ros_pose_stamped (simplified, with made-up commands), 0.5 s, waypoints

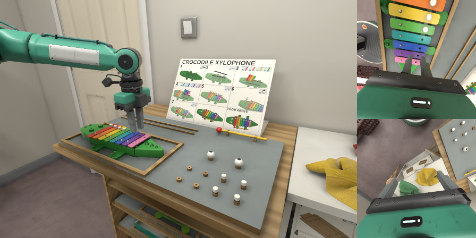R 577 -153 281, 0 0 -100, 10 100 0, 110. L 469 430 86, 1 0 -100, 96 29 1, 23. Base. Camera 197 -109 336, 60 72 -36, 76 -65 -4
right_pose: {position: {x: 0.5769, y: -0.1534, z: 0.2811}, orientation: {x: -0.049, y: -0.999, z: 0.000, w: 0.001}}
right_gripper: {position: 0.1100}
left_pose: {position: {x: 0.4692, y: 0.4301, z: 0.0863}, orientation: {x: 0.595, y: 0.804, z: 0.004, w: 0.001}}
left_gripper: {position: 0.0225}
base: {forward: 0.0000, left: 0.0000, turn_left: 0.000}

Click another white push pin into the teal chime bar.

right_pose: {position: {x: 0.5770, y: -0.1536, z: 0.2812}, orientation: {x: -0.049, y: -0.999, z: 0.000, w: 0.001}}
left_pose: {position: {x: 0.5084, y: 0.2266, z: 0.0850}, orientation: {x: 0.595, y: 0.804, z: 0.002, w: 0.001}}
